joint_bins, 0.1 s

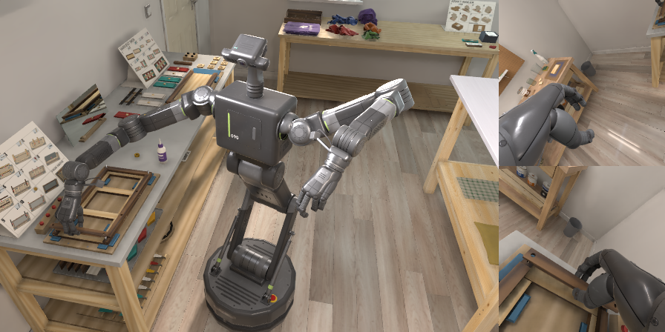R joints 61 48 -58 60 78 -53 -17, 613 -393 71, 0 -1 -100, 94 33 0, 17, tips 15 30 124, 24 62 125, 7 62 125, -9 36 61, -21 39 54. L joints 27 128 -19 118 -50 49 172, 333 395 362, 0 0 -100, -95 30 0, 46, tips 15 -16 124, 24 -77 125, 6 -77 125, -10 -40 66, -22 -39 60. Torso joints 385. Base. Camera 1093 636 1119, -68 -40 -62, -52 85 1

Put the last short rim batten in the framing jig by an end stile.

128 127 129 127 129 128 127 5 128 128 128 128 128 128 128 128 128 128 128 128 128 128 128 128 128 128 128 128 128 128 122 128 128 128 128 128 128 128 128 128 128 128 128 128 128 128 128 128 128 128
